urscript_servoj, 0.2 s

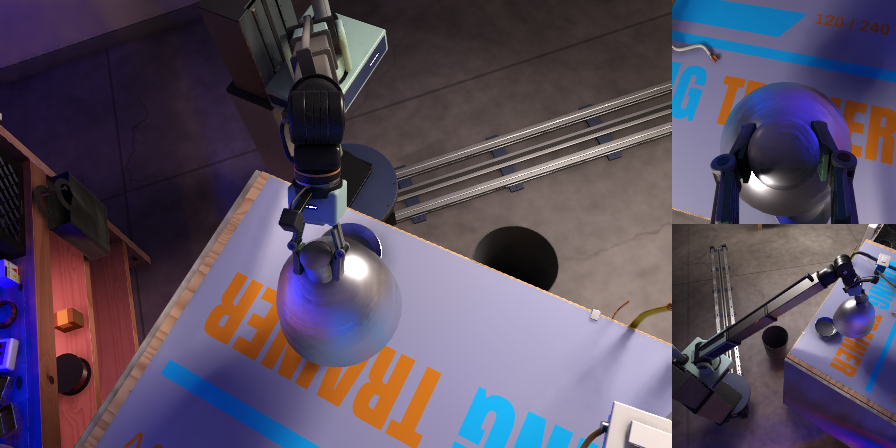R joints 48 131 277 277 -14 -95 -160, 608 -703 1619, 20 -58 -79, -96 -29 -3, 47. Torso joints 646. Base. Camera 921 -912 2446, -35 30 -89, 85 51 -16
servoj([0.8386, 2.2835, 0.277, 0.277, -0.2466, -1.6582, -2.7949])
rq_move(130)
set_torso([0.646])
set_base([0.000, 0.000, 0.0000])

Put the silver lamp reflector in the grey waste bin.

servoj([0.8192, 2.2957, 0.272, 0.272, -0.2509, -1.6707, -2.7935])
rq_move(145)
